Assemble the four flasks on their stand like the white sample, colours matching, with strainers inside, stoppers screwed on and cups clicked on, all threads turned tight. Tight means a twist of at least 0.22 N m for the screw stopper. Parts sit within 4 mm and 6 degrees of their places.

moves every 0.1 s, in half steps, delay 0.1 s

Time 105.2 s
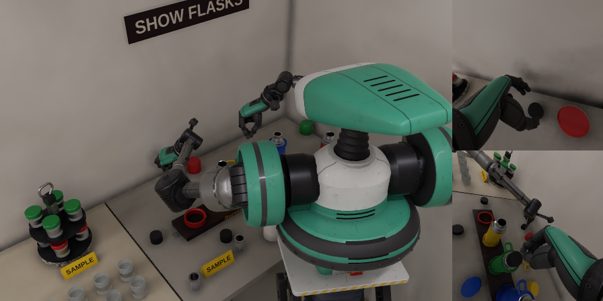C537 R513710556500600500402500519000t516546622i524553626m505548624r490541559l479541553e616664524 L441762578505597525598500480062t515492624i524415625m507415625r490460566l478461559e459701476

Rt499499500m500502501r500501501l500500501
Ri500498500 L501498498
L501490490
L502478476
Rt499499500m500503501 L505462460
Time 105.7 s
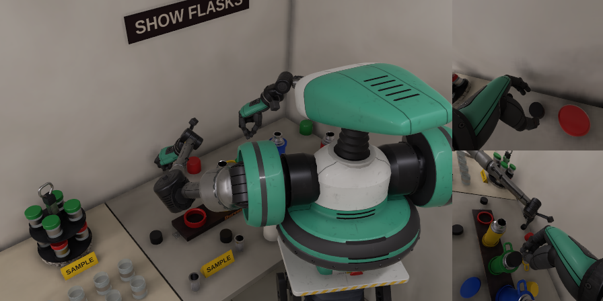C537 R513710556500600500402500519000t516545622i525553626m505548624r490541560l478540555e616664524 L441761577505597525598500480062t515492624i524415625m507415625r490460566l478461559e458701475

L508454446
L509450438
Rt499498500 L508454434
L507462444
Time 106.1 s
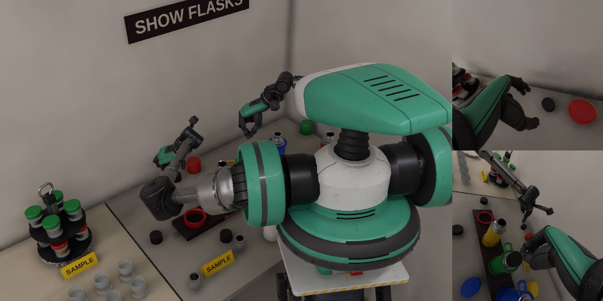C537 R513710556500600500402500519000t516545622i525553626m505549624r490541560l478540555e616664524 L442752565505596526598500480062t515492624i524415625m507415625r490460566l478461559e450698465

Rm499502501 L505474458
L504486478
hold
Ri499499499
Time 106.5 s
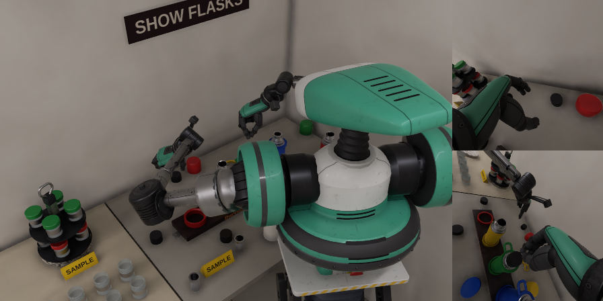C537 R513710556500600500402500519000t515544622i525552626m504550625r490541560l478540555e616664524 L443747558505597526598500480062t515492624i524415625m507415625r490460566l478461559e445694457

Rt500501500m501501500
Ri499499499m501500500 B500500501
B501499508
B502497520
